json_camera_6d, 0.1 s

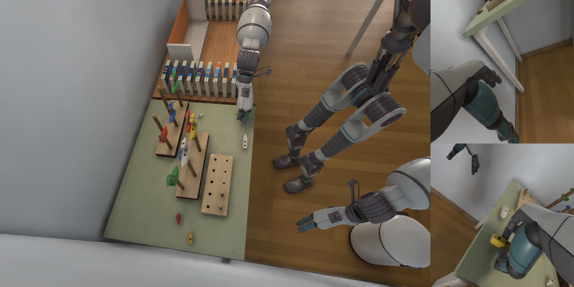R 127 -129 1006, -6 49 87, -13 86 -50, 7, tips 24 37 133, 27 74 135, 9 53 88. L 425 325 896, 8 46 89, 96 -28 6, 119, tips 21 14 152, 30 -130 154, 6 -130 154. Base. Camera 1627, -8 -46 -89
{"right": {"position": [0.127, -0.129, 1.006], "rotation": [0.990, 0.140, -0.009, -0.126, 0.858, -0.499], "gripper": 0.007, "thumb": [0.024, 0.037, 0.133], "index": [0.027, 0.074, 0.135], "middle": [0.009, 0.053, 0.088]}, "left": {"position": [0.425, 0.325, 0.896], "rotation": [-0.277, -0.844, 0.459, 0.958, -0.280, 0.062], "gripper": 0.119, "thumb": [0.021, 0.014, 0.152], "index": [0.030, -0.130, 0.154], "middle": [0.006, -0.130, 0.154]}, "base": [0.000, 0.000, 0.000]}

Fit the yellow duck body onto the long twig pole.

{"right": {"position": [0.100, -0.145, 0.961], "rotation": [0.970, 0.238, -0.058, -0.236, 0.844, -0.483], "gripper": 0.000, "thumb": [0.025, 0.045, 0.130], "index": [0.028, 0.067, 0.132], "middle": [0.009, 0.053, 0.084]}, "left": {"position": [0.425, 0.325, 0.896], "rotation": [-0.277, -0.844, 0.459, 0.958, -0.281, 0.063], "gripper": 0.119, "thumb": [0.021, 0.013, 0.152], "index": [0.030, -0.130, 0.154], "middle": [0.006, -0.130, 0.154]}, "base": [0.000, 0.000, 0.000]}
